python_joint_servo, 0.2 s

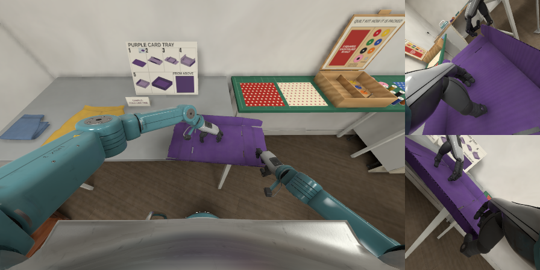R joints -16 46 -21 124 -4 -41 45, 368 -256 22, 24 4 -97, 96 16 25, 27, tips 16 18 106, 16 76 107, 6 43 74. L joints 68 8 -92 55 100 -41 -51, 498 -39 17, 1 -1 -100, -9 100 -1, 63, tips 16 -8 124, 21 -86 125, 4 -86 125. Torso joints 355. Base. Head 0 55. Camera 123 0 600, 57 0 -82, 0 -100 0
right.servo_j([-0.282, 0.803, -0.358, 2.159, -0.063, -0.707, 0.790])
right.gripper.move(0.027)
right.move_thumb(0.016, 0.018, 0.106)
right.move_index(0.016, 0.076, 0.107)
right.move_middle(0.006, 0.043, 0.074)
left.servo_j([1.186, 0.135, -1.613, 0.965, 1.747, -0.723, -0.890])
left.gripper.move(0.063)
left.move_thumb(0.016, -0.008, 0.124)
left.move_index(0.021, -0.086, 0.125)
left.move_middle(0.004, -0.086, 0.125)
torso.move(0.355)
base.move(0.000, 0.000, 0.000)
head.move(0.000, 0.961)

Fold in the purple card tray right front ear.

right.servo_j([-0.235, 0.848, -0.375, 2.143, 0.005, -0.699, 0.773])
right.move_thumb(0.016, 0.018, 0.107)
right.move_index(0.016, 0.076, 0.108)
right.move_middle(0.005, 0.043, 0.074)
left.servo_j([1.165, 0.126, -1.605, 0.938, 1.759, -0.723, -0.925])
left.move_thumb(0.016, -0.010, 0.124)
left.move_index(0.022, -0.086, 0.125)
left.move_middle(0.005, -0.090, 0.126)
